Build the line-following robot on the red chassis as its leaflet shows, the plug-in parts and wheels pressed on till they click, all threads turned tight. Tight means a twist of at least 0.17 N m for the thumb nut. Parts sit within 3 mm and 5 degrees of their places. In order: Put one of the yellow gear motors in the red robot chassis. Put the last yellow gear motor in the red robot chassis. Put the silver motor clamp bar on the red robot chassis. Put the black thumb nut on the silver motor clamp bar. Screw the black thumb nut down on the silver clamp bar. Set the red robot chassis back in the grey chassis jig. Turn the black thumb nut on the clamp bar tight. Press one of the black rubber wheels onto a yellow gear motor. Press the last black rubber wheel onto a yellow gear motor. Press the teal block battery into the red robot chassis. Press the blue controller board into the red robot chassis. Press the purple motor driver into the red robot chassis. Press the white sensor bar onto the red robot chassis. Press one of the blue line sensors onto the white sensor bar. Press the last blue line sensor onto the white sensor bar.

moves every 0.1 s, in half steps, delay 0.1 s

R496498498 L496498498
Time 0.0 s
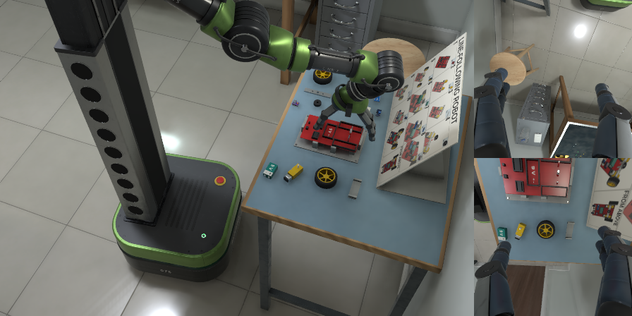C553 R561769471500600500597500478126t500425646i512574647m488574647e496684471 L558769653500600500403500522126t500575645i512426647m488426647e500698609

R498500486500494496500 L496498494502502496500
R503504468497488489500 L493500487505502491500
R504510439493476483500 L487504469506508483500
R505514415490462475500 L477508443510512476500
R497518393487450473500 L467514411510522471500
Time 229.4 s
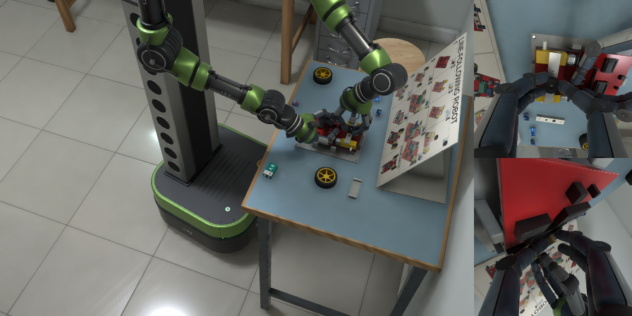C553 R560803502579545542478456587012t500485646i512514647m488514647e438731515 L572798496499600500407500537014t500516644i512486646m488484645e543704552

R501500503500500500500 L501500503500500500500
hold
hold
hold
hold
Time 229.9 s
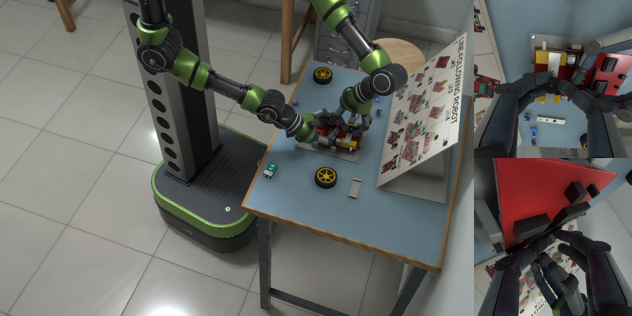C553 R560803502579545542479456587013t500484646i512514647m488514647e438731515 L572798496499600500407499537014t500516644i512486646m488484645e543703552

hold
R498504504 L500498504500506500500
R497506505 L500498504500510500500
R496510507501498503500 L500498504500514500500i500519491
R495512506t500496501 L501498503500516500500
R495512506 L501498503500514500500
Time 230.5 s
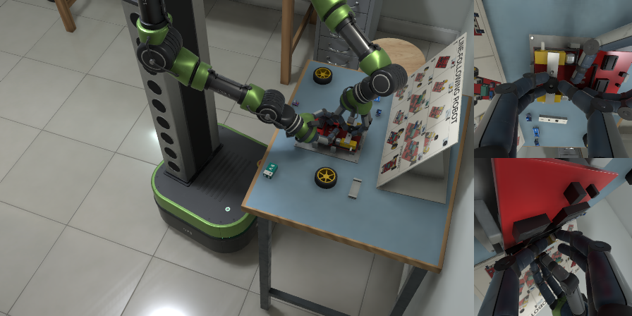C553 R560803502579545542478456587013t500484646i512514647m488514647e438731515 L571798496499600500409499542014t500515644i512486646m488484645e543703551

R499498502500500500500 L499498502500496500500
Rt500496501
hold
R501500503
Rt500498500
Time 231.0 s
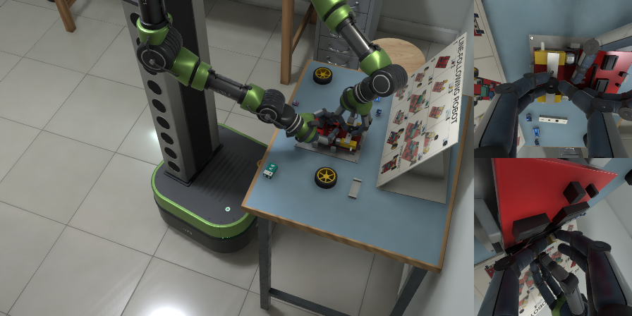C553 R560802502579545542478456587014t500483646i512514647m488514647e438731515 L571798496499600500409499541013t500515644i512486646m488484646e543703551

R499502502
R498504504 L500498504500504500500
R497508505502500501500t500498501 L500498504500506500500
R495510506t500498501 L500498504500510500500
R494510508t500499501 L500498504500512500500
L500498504500514500500
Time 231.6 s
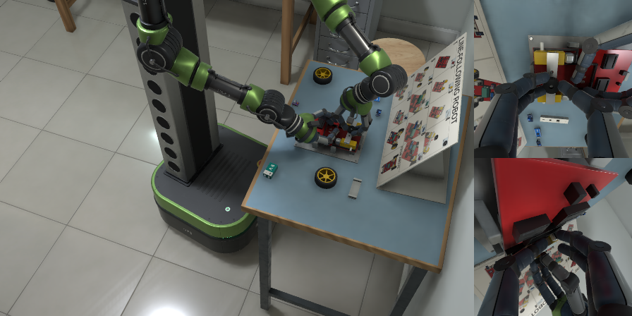C553 R560803502579544542478456587013t500484645i512514647m488514647e438731515 L571798496499600500410499544013t500515644i512486646m488484646e543702551

L500498504500514500500
hold
hold
hold
hold
Rt500499500 L499498502500494500500t500488495i500510496m500508497
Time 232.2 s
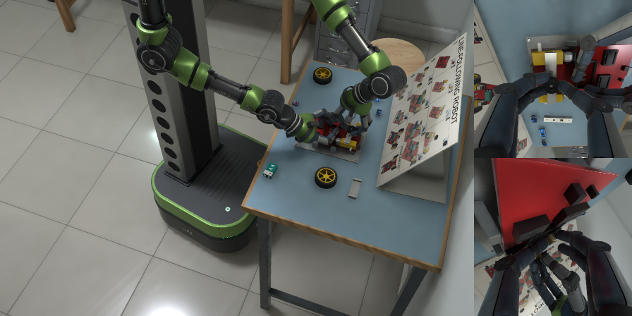C553 R560803502579544542478456587013t500484646i512514647m488514647e438731515 L571798496499600500413499549014t500515644i512486646m488484646e543701550

L499498502500488500500t500501500i500501500m500501500
L500498504500488500500t500502500i500498500m500499500
R495510506t500499501 L500498504500490500500t500502500i500497500m500497500
Rt500499501 L498496504t500503500i500496500m500496500
L498494504t500505500i500493500m500494500
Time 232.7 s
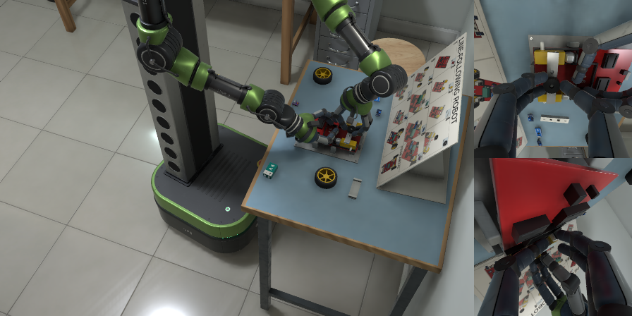C553 R560803502579544542478456587012t500485645i512514647m488514647e438731515 L572798496500600500410499543019t500519645i512483646m488481646e543702551

Lt500506500i500492500
Li500495500
L498496504m500499501
Lt500501501
hold
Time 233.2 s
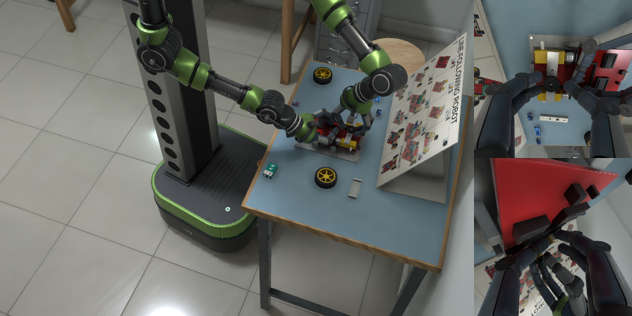C553 R560803502579544542478456587011t500486645i512514647m488514647e438731515 L571798496499600501409499542032t500525645i512476646m488476646e543703552

hold
R495488506t500488501i500508500m500508500 L499474502t500509500i500491501m500491500
R495466506505502503500t500477500i500517500m500517500 L505450503496502498500t500517500i500482501m500482500
R494450504519514498500t500466499i500524500m500524500 L536442505488508485500t500524500i500476501m500476500
R496444500533526492500t500460496i500527500m500527500 L569450511480516469500i500482500
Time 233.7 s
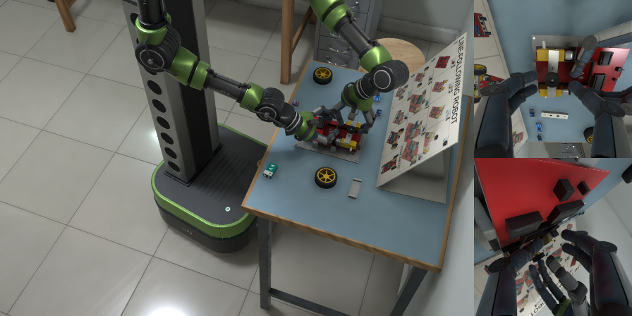C553 R559800503579544542479454587034t500473646i512524647m488524647e436731516 L572793496500600499410500543055t500537646i512465647m488465647e541706554

R495448493546538485500t500462495i500521500m500521500 L593464521473524457500
R493456487556546484500t500471494 L601476532472532450500i500496499
R491464482560550484500t500479495 L589484546478540446500
R487470477562552485500 L571490559484546444500
R484476474562552485500t500490498 L540496575493552447500
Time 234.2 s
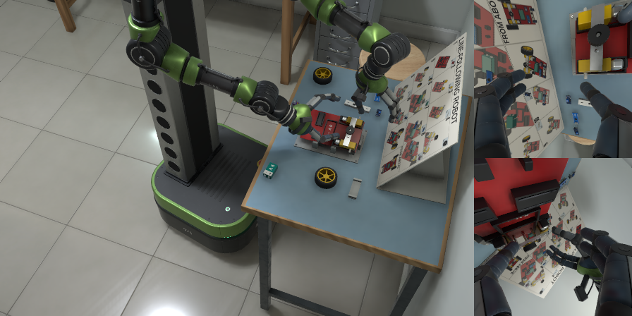C553 R559789501593523529496428569093t500439642i512549647m488549647e430730517 L591787502529594479426535557083t500551646i512451647m488451647e535717568

R482480475562552485500t500494500 L512500587502556452500
R482482473562552485500t500497501 L479504602513560457500
R487482473562552485500t500504502 L454508611524562463500
R490482475562552485500t500514503 L431510622532560469500
R492484476562552485500t500514503 L415510630537558476500
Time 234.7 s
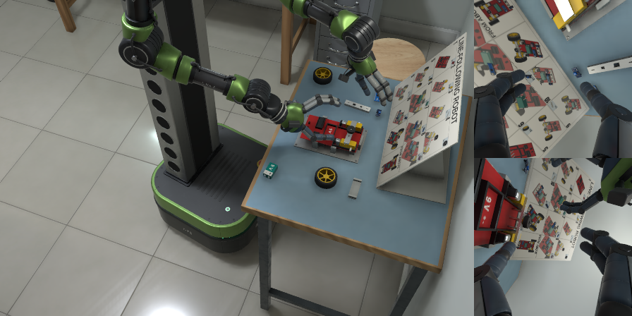C553 R557784495600506499506405530096t500436643i512549647m488549647e425729518 L591787520545584468470548583083t500551646i512451647m488451647e518728588

R492486476560550484500t500511502 L404508635540552483500
R490488475560550484500 L398506637542548488500
R490490475562550485500 L396502637544542493500
R491490473562552485500 L401498636545538496500
R491492473562552485500 L414494624541532499500
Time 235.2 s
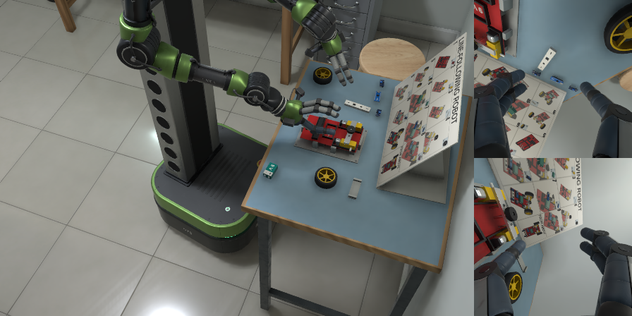C553 R555782488594504465498401485082t500449646i512549647m488549647e424729517 L570788548543587477507522597083t500551646i512451647m488451647e499731613

R492492471562550485500 L429494607534524499500
R492492471564550486500 L447494581527518500500
R492494471563550487500 L463494559518512500500
R493496470563550487500 L478496534511506501500
R493496470563550487500
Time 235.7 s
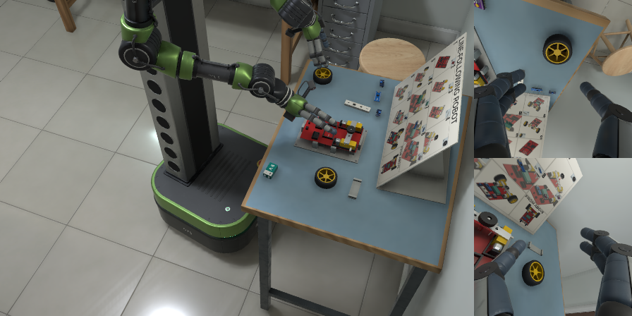C553 R553781482576518438477418447082t500449646i512549647m488549647e425729516 L557787567540591489523502597083t500551646i512451647m488451647e490727631

R492496467563550487500
R492498467564550490500
R492500467564548490500
R492500467564548490500
R492502467564548490500
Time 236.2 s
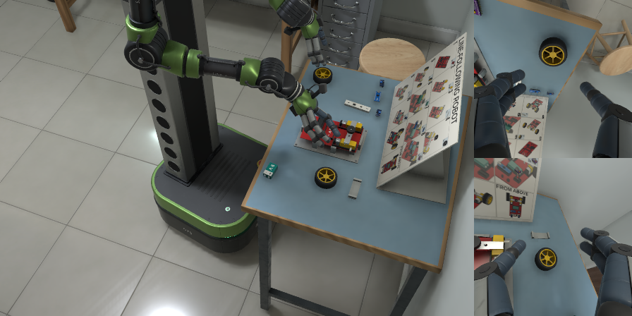C553 R552781474554545429449450430082t500449646i512549647m488549647e429730516 L556787569539591490523500597083t500551646i512451647m488451647e490726632

R493504465564548490500
R493508465563548492500
R493514465562546494500
R493516470557542494500
R494518477549536496500
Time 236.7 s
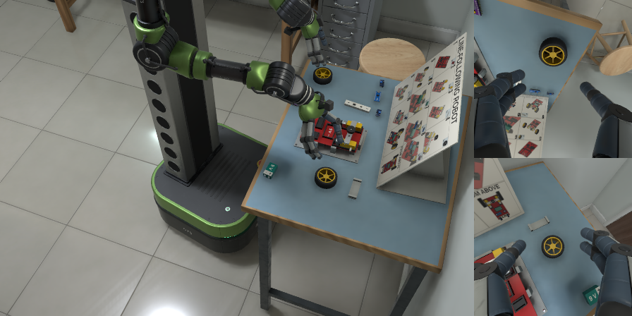C553 R550784467534573441423485437082t500449646i512549647m488549647e435731516 L556787569539591490523500597083t500551646i512451647m488451647e490726632

R497516485536528496500
R497514492526518498500
R497508496514510498500
hold
hold
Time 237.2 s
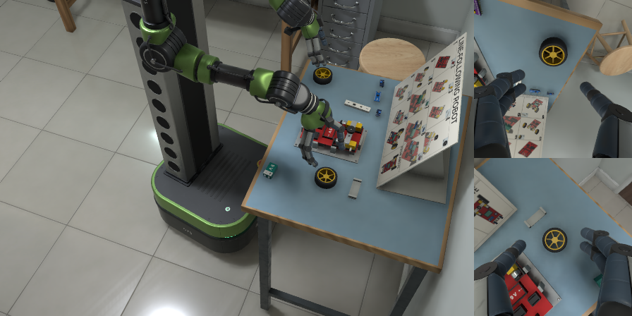C553 R550787465527585454414500449082t500449646i512549647m488549647e440731515 L556787569539591490523500597083t500551646i512451647m488451647e490726632

hold
hold
hold
L497498501
L496498503
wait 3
R499500502 L497500501
R499510502e500510500 L497510501e500510500
R499526502e500528500 L497526501e500528500
